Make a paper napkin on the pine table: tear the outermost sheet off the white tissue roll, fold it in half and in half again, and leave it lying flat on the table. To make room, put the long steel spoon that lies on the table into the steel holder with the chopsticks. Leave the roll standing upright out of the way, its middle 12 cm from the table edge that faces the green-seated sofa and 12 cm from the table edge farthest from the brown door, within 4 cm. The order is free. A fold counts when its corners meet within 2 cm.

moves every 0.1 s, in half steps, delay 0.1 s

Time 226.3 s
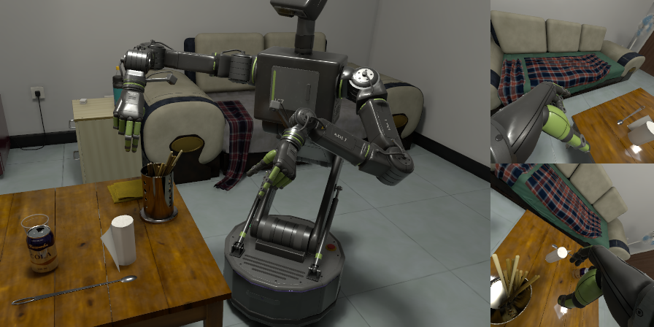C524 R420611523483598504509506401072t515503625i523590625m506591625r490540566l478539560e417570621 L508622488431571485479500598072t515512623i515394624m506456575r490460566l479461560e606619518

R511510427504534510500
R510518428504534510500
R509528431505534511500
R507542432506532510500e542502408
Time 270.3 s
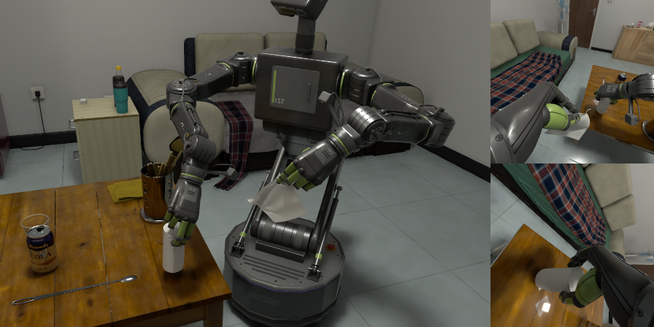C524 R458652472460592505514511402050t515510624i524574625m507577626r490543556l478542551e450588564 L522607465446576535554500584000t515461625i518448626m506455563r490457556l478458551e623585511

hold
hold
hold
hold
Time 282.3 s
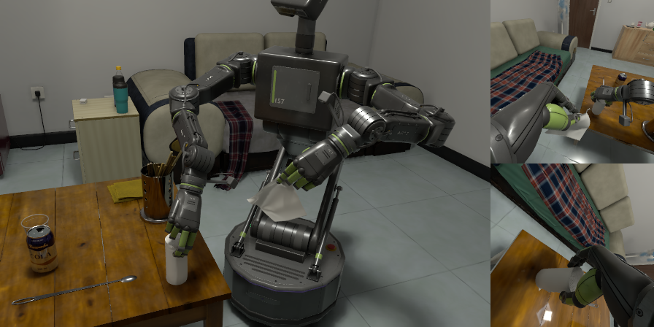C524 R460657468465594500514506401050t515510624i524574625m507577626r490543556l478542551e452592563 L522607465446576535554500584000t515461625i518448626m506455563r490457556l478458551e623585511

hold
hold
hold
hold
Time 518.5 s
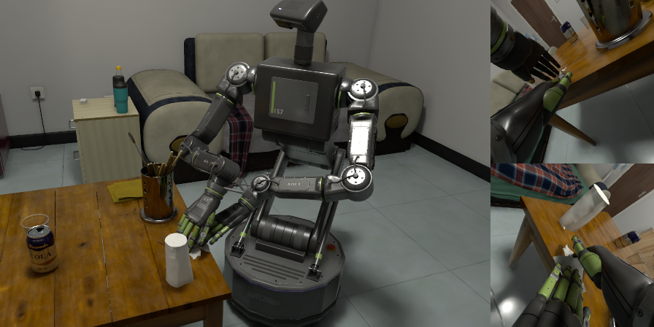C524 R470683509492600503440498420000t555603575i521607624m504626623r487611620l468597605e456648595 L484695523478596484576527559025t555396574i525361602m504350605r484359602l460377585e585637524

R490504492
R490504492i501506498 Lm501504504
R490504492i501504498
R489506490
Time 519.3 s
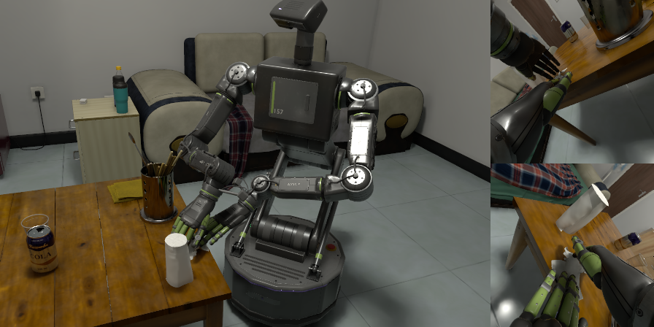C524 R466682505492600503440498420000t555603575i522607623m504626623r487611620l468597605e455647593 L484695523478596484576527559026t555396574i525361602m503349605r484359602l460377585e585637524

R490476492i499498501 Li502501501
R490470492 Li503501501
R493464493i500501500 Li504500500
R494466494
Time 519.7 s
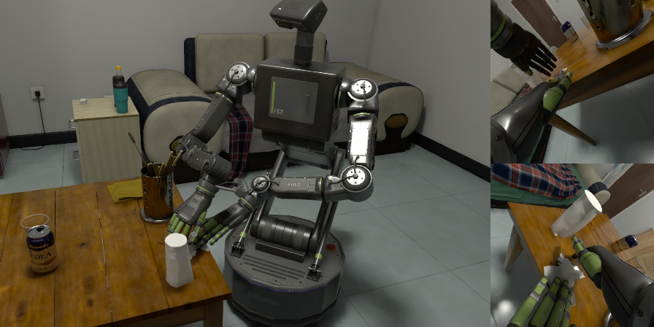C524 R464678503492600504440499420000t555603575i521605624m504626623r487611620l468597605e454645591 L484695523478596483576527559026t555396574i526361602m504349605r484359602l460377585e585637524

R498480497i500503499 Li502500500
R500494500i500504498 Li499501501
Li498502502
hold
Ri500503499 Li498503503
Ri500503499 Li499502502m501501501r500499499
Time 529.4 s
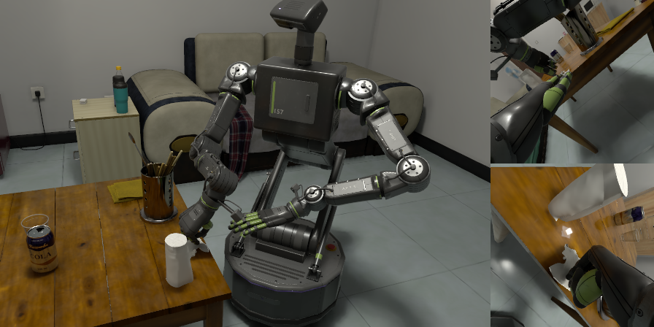C524 R467682506502592539418523448000t521544580i517547624m506544574r490540566l478539560e468639573 L515691524464593492590537521029t555396574i527357597m504346602r482355597l460377585e623626521

Ri500501500
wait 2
R500496504
R500488504i499502501
R498472501i500498500 L498498501
R497460499 L494498499
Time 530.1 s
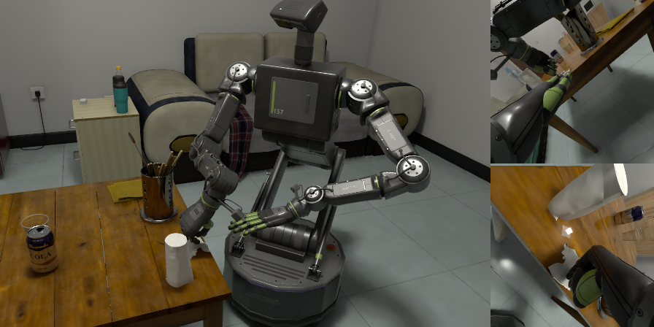C524 R468681506502592539418524448000t521544580i517549624m506544574r490540566l478539560e468639574 L515691524464593492590537521029t555396574i527357597m504346602r482355597l460377585e623626521

R493456497i500499500 L482498490
R490456495 L468498480501500497500e463486478
R489464493 L453498470e443478469
R491476496 L439498462500502496500e429478469
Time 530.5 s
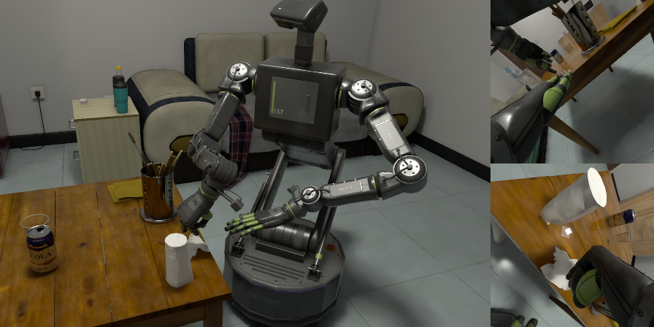C524 R467672505502592539418524448000t521544580i517548625m506544574r490540566l478539560e466636572 L511691522465593492591536521029t555396574i527357597m504346602r482355597l460377585e619625519

L434498461501502494500
L435498460501502494500
L438498465501502494500
L443500472500500496500
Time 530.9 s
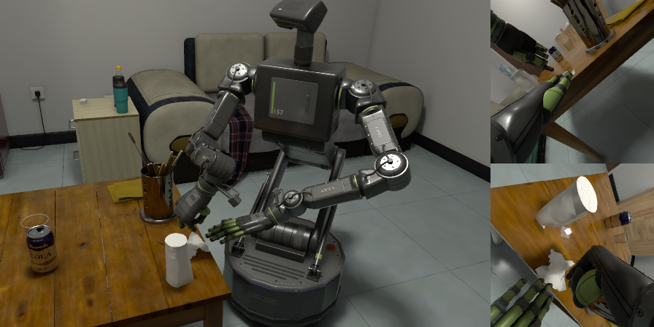C524 R465669504502592539418524449000t521544580i517548625m506544574r490540566l478539560e466634571 L497691513468595493592533520029t555396574i527357597m504346602r482355597l460377585e603619513

L453502482501500497500
L463506490501500497500
L476510496
L487512498
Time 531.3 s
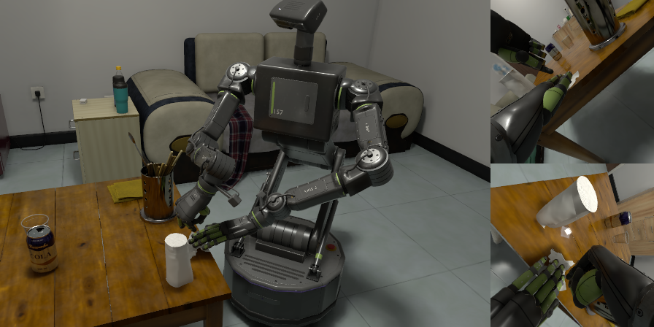C524 R465669505502592539418524448000t521544580i517548625m506544574r490540566l478539560e466634571 L486692508471596494593530520029t555396574i527357597m504346602r482355597l460377585e589616512

L496512500
L498508501
hold
hold
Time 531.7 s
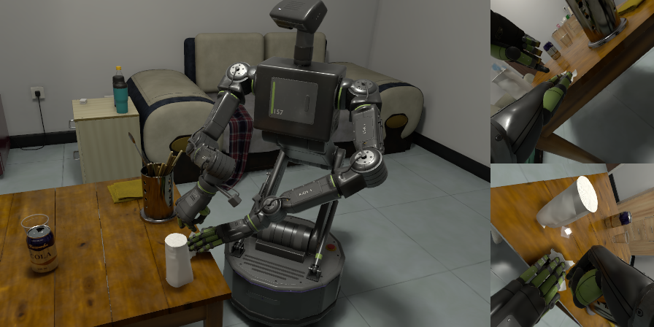C524 R465669505502592539418524448000t521544580i517548625m506544574r490540566l478539560e466634571 L485695508471596494593529520029t555396574i527357597m504346602r482355597l460377585e587618513

hold
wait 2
L503498501
hold
hold
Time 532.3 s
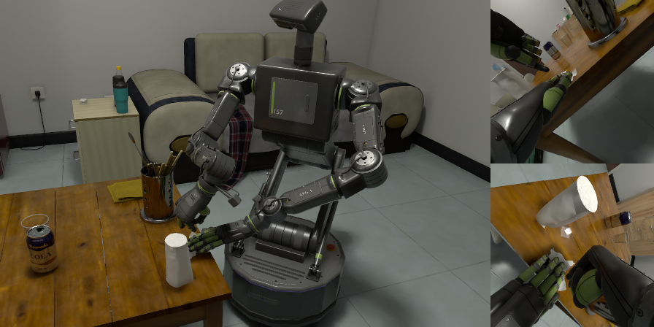C524 R465669505502592539418524449000t521544580i517548625m506544574r490540566l478539560e466634571 L485695508471596494593530520029t555396574i527357597m504346602r482355597l460377585e587618513

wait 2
L500500500
L500502500
L501504502
L501504502
L501502502
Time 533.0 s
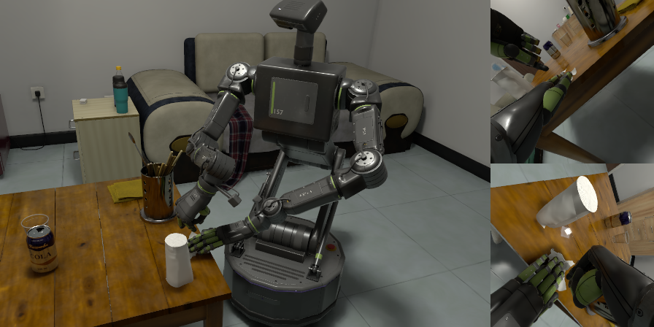C524 R465669505502592539418524449000t521544580i517548625m506544574r490540566l478539560e466634571 L485696508471596494593530520029t555396574i527357597m504346602r482355597l460377585e587619513

L501502502
L504504502
L508504505m501501502
L514504508
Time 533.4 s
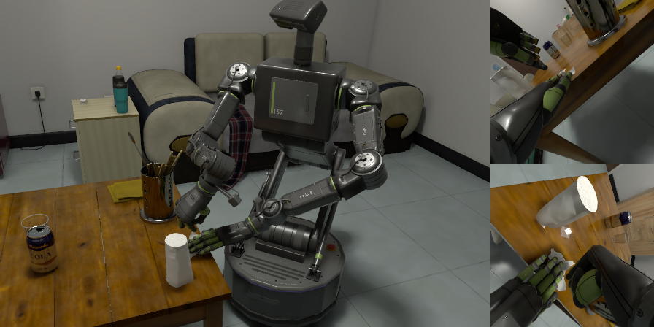C524 R465669505502592539418524448000t521544580i517548625m506544574r490540566l478539560e466634571 L485697508471595494593530520030t555396574i527356597m504345600r482355597l460377585e588620514

L518502510m501503503
L521502508m500502502
L521502508m500503502
L521502508m500504504r500501501
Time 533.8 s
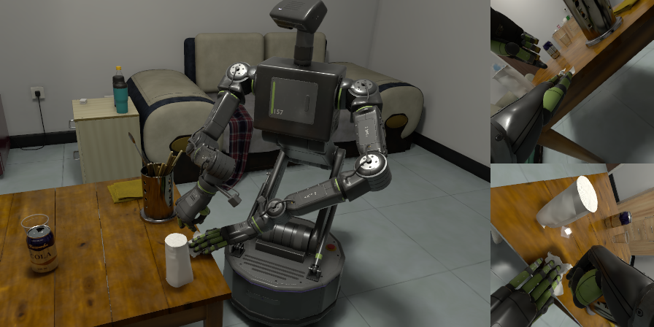C524 R465669505502592539418524449000t521544580i517548625m506544574r490540566l478539560e466634571 L488697509470595494593530520030t555396574i527356596m505345600r482355597l460377585e591621514

L520504509r500501502
L514504508m500504505
L510504505i499501501
Lm500505506
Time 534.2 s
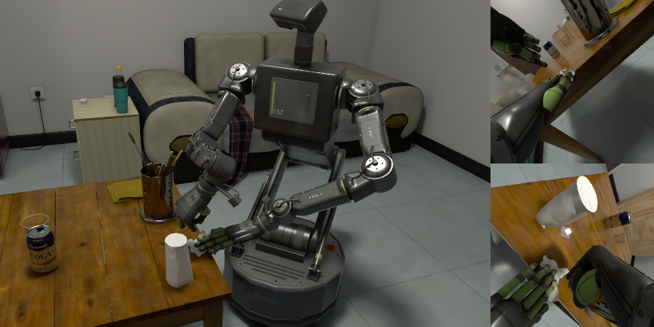C524 R465669505502592539418524449000t521544580i517548625m506544574r490540566l478539560e466634571 L492697511470595494593531520030t555396574i527356596m504345600r482354597l460377585e595622514

Li500502502
Lm500506507r500502502
hold
L503500501
L504496502
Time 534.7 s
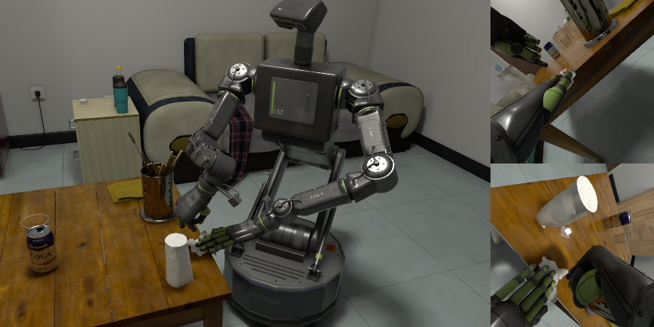C524 R465669505502592539418524449000t521544580i517548625m506544574r490540566l478539560e466634571 L492697511470595493593531520030t555396574i527357597m504346601r482355598l460377585e596623514

L504486502m500506506
L504472502501500494500i500499499r500500499
L512468504501500497500r500499499
L528472511498500501500m500497497
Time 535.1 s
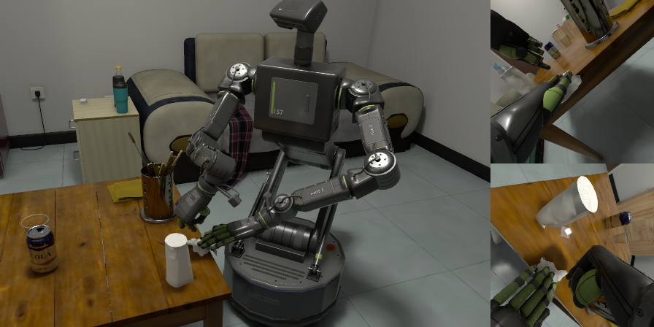C524 R465669504502592539418524448000t521544580i517548625m506544574r490540566l478539560e466634571 L493693511471596494594529520026t555396574i527357597m504352607r482356598l460377585e596619513

L543486520498500504500m500495496
L552498534498500508500m500496496
L549512540498500508500
R501500502 L537524541498500508500
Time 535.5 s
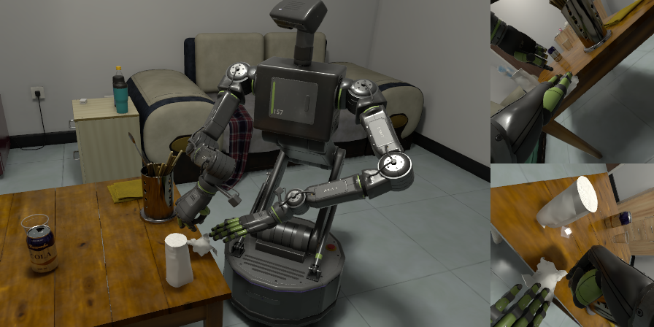C524 R465669505502592539418524449000t521544580i517548625m506544574r490540566l478539560e466634571 L503691517468594493592533520029t555396574i527357597m504348604r482355598l460377585e607621514

R503508501 L524534535500500507500m500501500
R506518501 L510544524m500497496
R508522502500498500500 L501546513499500503500e498540527
R508524502 L496544509
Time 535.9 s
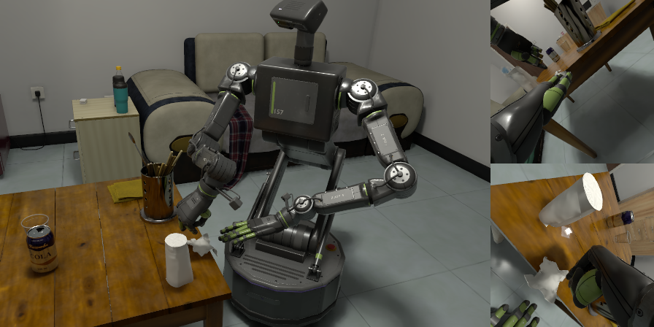C524 R466672505502592540418524448000t521544580i517548625m506544574r490540566l478539560e466635571 L507700523464593492591537520027t555396574i527357597m504351607r482355598l460377585e615632522

R507522503500500500500 L499538506
R507516503 L499524503
R504508502 L500512500
hold
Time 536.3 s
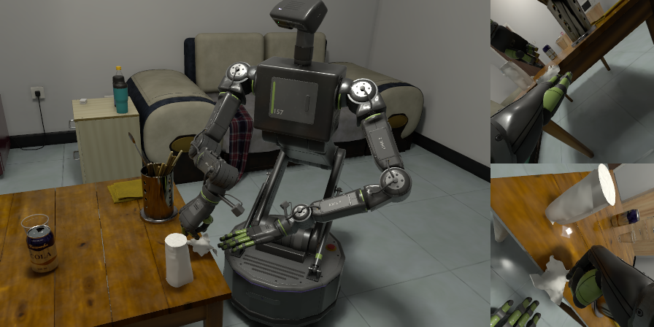C524 R468677505502592540418524448000t521544580i517548625m506544574r490540566l478539560e468637572 L506707524463593492590538520028t555396574i527357597m504350606r482355598l460377585e614638527

hold
L499498503
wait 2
R504502502
R509508504
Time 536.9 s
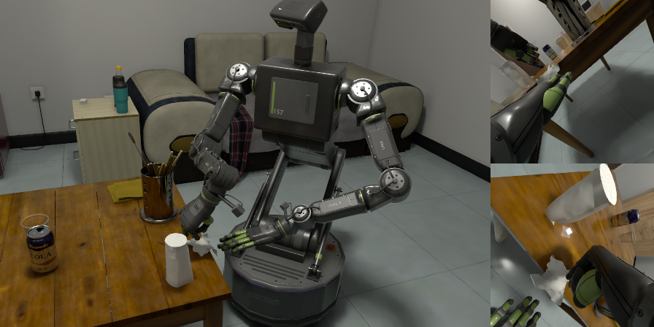C524 R468677505502592540418524448000t521544580i517548625m506544574r490540566l478539560e468637572 L506707524463593492590538520028t555396574i527357597m504350606r482355598l460377585e614639527

R509512504
R505514504
R501512502
R501508502
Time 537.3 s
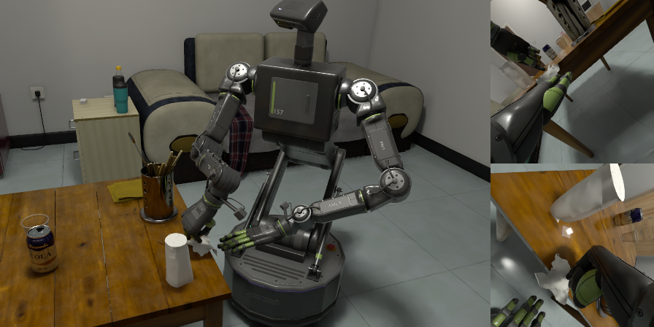C524 R469680505502592540418524448000t521544580i517548625m506544574r490540566l478539560e469638572 L506707524463593492590538520028t555396574i527357597m504350606r482355598l460377585e614639527

hold
Lm500501500
Lm500497496
R498498501
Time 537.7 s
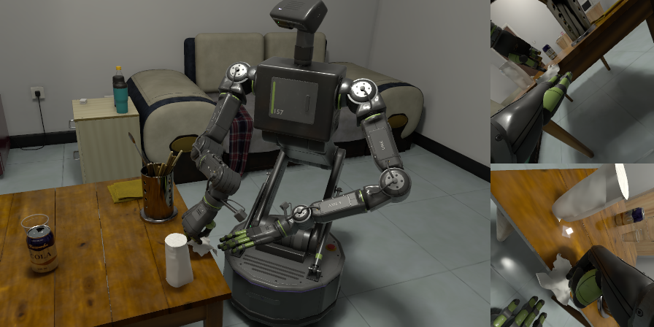C524 R470681505502592540418524448000t521544580i517548625m506544574r490540566l478539560e469639573 L506707524463593492590538520027t555396574i527357597m504352608r482355598l460377585e614639527

hold
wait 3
R501500502
R501502502
R500504500
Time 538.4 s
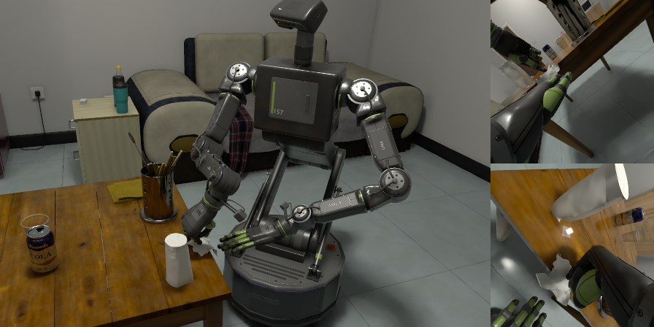C524 R469681505502592540418524448000t521544580i517548625m506544574r490540566l478539560e469639573 L506707524463593492590538520027t555396574i527357597m504350606r482355598l460377585e614639527

R498504501
R501504502
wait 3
Ri500502501
hold
Ri500503501
hold
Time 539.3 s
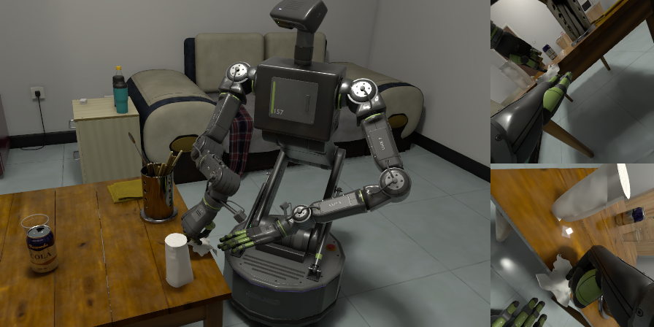C524 R469682505502592540418524448000t521544580i518547624m506544574r490540566l478539560e469639573 L506707524463593492590538520027t555396574i527357597m504350606r482355598l460377585e614639527

L496502500
Ri499503501 L487510498498500501500
L479512497
R501502502 L473510491
L471504483499498503500
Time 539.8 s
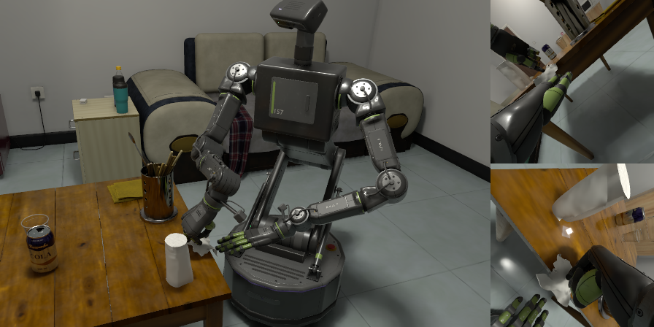C524 R469682505502592540418524448000t521544580i517547624m506544574r490540566l478539560e469639573 L504709524463592492590538519027t555396574i527357597m504350606r482355598l460377585e612640528

Ri499503501 L472500482
Ri499504501 L478492488500500500500
L489482493
L497478499
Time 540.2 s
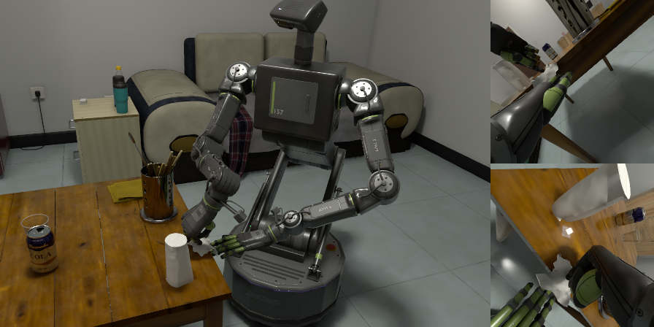C524 R469682505502592540418524448000t521544580i517547624m506544574r490540566l478539560e469639573 L498710520462592491590539520027t555396574i527357597m504350606r482355598l460377585e606641527

R501502502i499505502 L504476502
L504476507
L505478504
Ri499504501 L504478502
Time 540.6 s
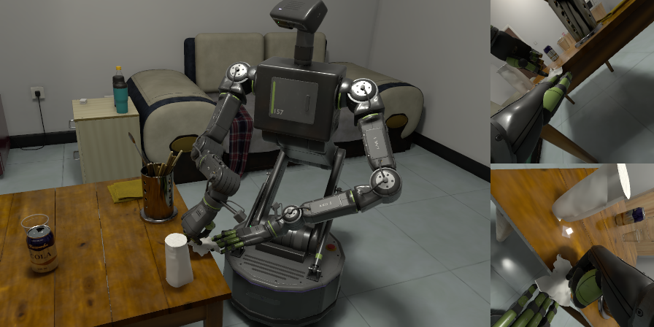C524 R469682505502592540418524448000t521544580i517547624m506544574r490540566l478539560e469639573 L498705520462592491590539520027t555396574i527357597m504350606r482355598l460377585e607638525

Ri499505502 L502478503
L501478502
L498478501
L496478498
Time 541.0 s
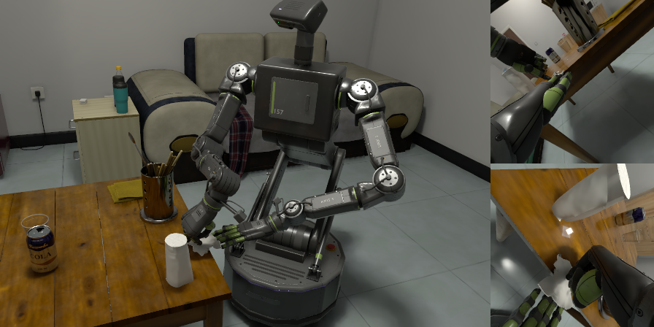C524 R469682505502592540418524448000t521544580i517547624m506544574r490540566l478539560e469639573 L499700521462592491590539520028t555396574i527357597m504350606r482355598l460377585e608635523

L492478495
L491482494e489480486
L489484493
Ri499506502 L489488493
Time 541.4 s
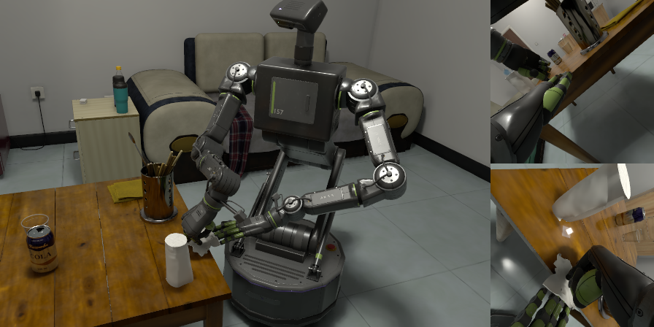C524 R469682505502592540418524448000t521544580i517547624m506544574r490540566l478539560e469639573 L497696519462592491590539520028t555396574i527357597m504350606r482355598l460377585e607631520

L490492495
L490494495
L492494495
Ri499506502
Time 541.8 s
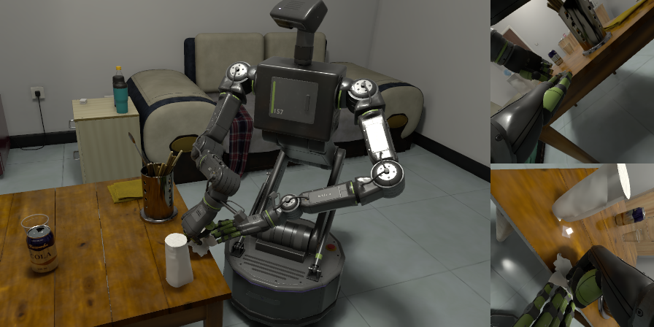C524 R469682505502592540418524448000t521544580i517547624m506544574r490540566l478539560e469639573 L495695518462592491590539520028t555396574i527357597m504350606r482355598l460377585e604629518

L498498501
R501502502i499507502
hold
hold
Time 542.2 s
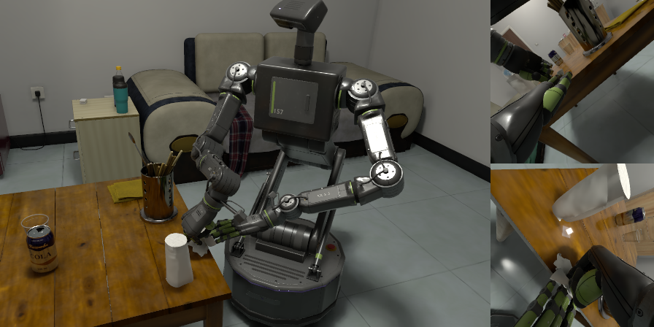C524 R469682505502592540418524448000t521544580i517548624m506544574r490540566l478539560e470639573 L494694517462592491590539520028t555396574i527357597m504350606r482355598l460377585e604629518

R499502503
R498502501
R497500499
R495500496
R491500494
R490500492
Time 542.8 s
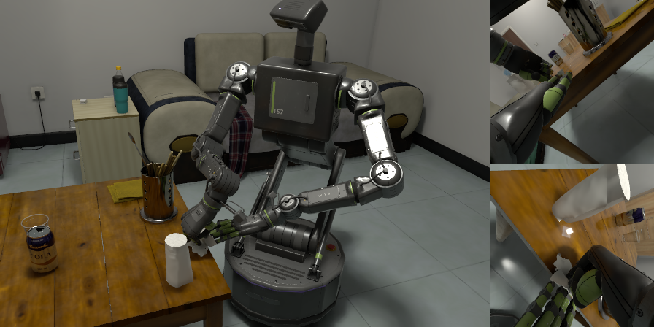C524 R469681505502592540418524448000t521544580i517548625m506544574r490540566l478539560e470638572 L494694517462592491590539520028t555396574i527357597m504350606r482355598l460377585e604629518

R490502492
R493502493
R494500494
L500498500
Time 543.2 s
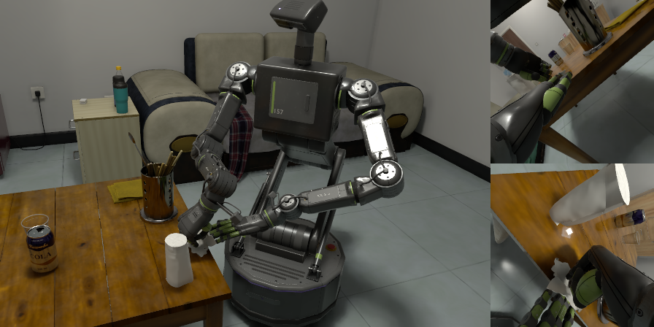C524 R467681503502592540418524448000t521544580i517548625m506544574r490540566l478539560e470637571 L494694517462592491590539520028t555396574i527357597m504350606r482355598l460377585e604629518

hold
Ri499505501
Lm500501500
Ri499504501 Lm500497496
Ri499505501
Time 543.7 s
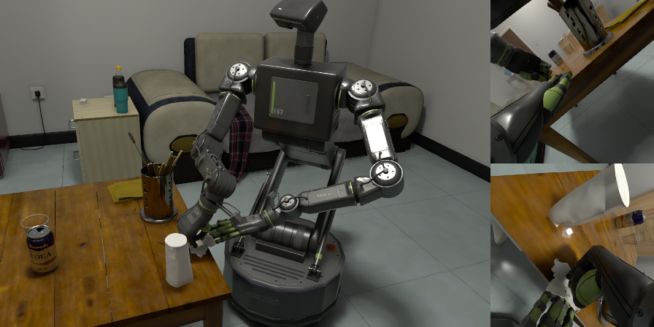C524 R466681502502592540418524448000t521544580i517549625m506544574r490540566l478539560e470636571 L494694517462592491590539520027t555396574i527357597m504351607r482355598l460377585e604629518

R501502502 L497498499
L493498497
R501500502 L491500494
Ri499506502 L491500494
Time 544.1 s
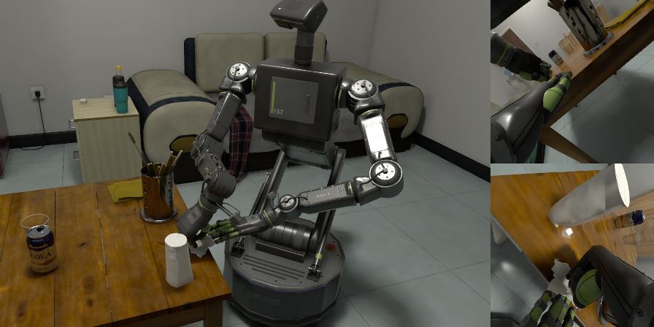C524 R466682502502592540418524448000t521544580i517548625m506544574r490540566l478539560e470636571 L494694517462592491590539520027t555396574i527357597m504350607r482355598l460377585e603629518

L490500495
R501502502 L490500495
R501502502i499504501 L491502494
L493502497
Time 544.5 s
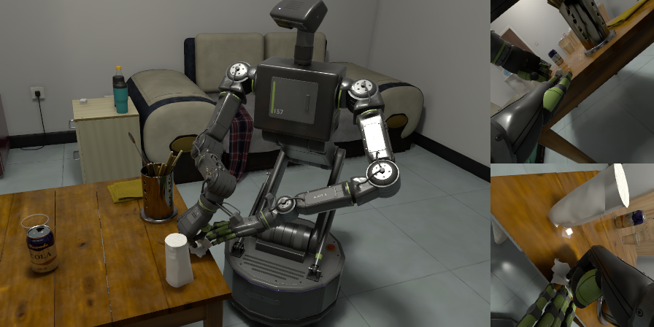C524 R466681502502592540418524448000t521544580i517549625m506544574r490540566l478539560e470636570 L491695515462592491590539520027t555396574i527357597m504350606r482355598l460377585e601629518

R501500502 L494502499
Ri499504501 L497500499
hold
hold
